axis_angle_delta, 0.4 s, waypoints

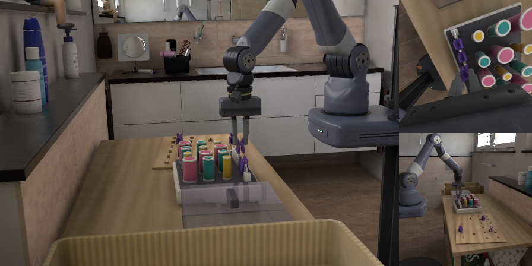R 463 236 921, 0 0 -100, 100 -1 0, 17. Base. Camera 703 1532 1256, -9 -97 -23, -99 10 -3

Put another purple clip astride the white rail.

position: 0.0 0.0 -0.4; rotation: -0.25 -0.10 0.96 0.2; gripper: 1.2
base: 0.0 0.0 0.0
